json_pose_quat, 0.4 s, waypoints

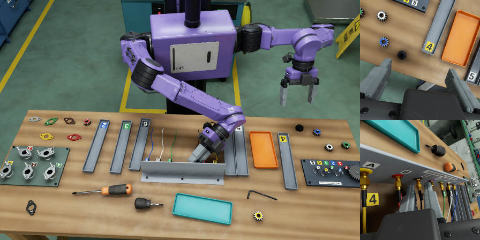R 558 -60 40, 53 -74 -42, -9 -55 83, 17. L 419 331 154, 37 0 -93, 0 -100 0, 94. Base. Camera 1093 -171 950, -62 7 -78, 12 99 0
{"right": {"position": [0.558, -0.060, 0.040], "rotation": [0.467, 0.839, 0.091, 0.263], "gripper": 0.017}, "left": {"position": [0.419, 0.331, 0.154], "rotation": [0.000, -0.982, -0.001, -0.190], "gripper": 0.094}, "base": [0.000, 0.000, 0.000]}

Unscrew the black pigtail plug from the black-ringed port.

{"right": {"position": [0.559, -0.058, 0.039], "rotation": [0.218, 0.923, 0.000, 0.318], "gripper": 0.023}}
